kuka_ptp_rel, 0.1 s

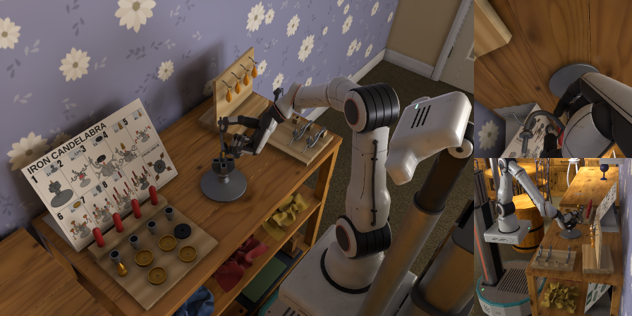R joints 32 12 117 38 79 59, 617 -52 151, 73 68 -4, -25 21 -94, 20, tips 23 39 154, 24 97 156, 9 64 89, -15 61 80, -32 59 72. Torso joints 381. Base. Camera -103 727 1154, 44 -53 -72, -76 -65 1

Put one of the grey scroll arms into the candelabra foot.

PTP_REL {A1 -0.06, A2 0.17, A3 0.12, A4 0.22, A5 -0.23, A6 -0.17}
GRIP(5.1)
